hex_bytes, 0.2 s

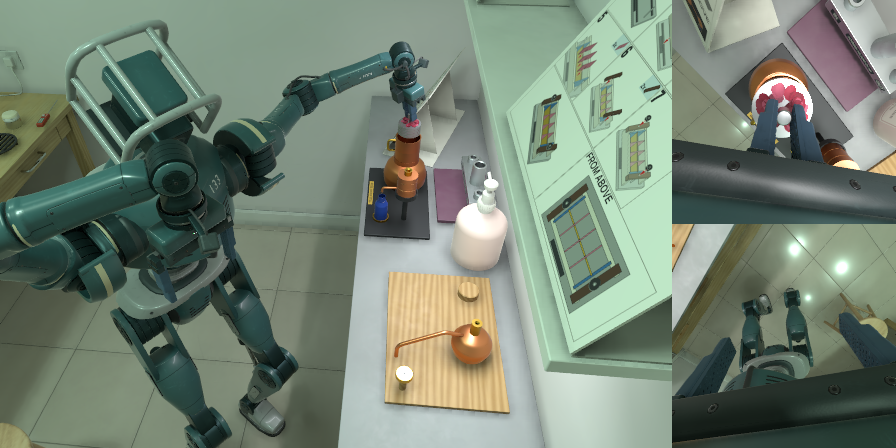R -225 630 567, 0 100 0, -66 0 -75, 110. L 219 842 1393, 22 97 13, 53 0 -85, 15. Base. Camera 1117, -1 68 73, 100 1 0

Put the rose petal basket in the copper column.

8008008008008008000007DA806879800800800FEF800800800
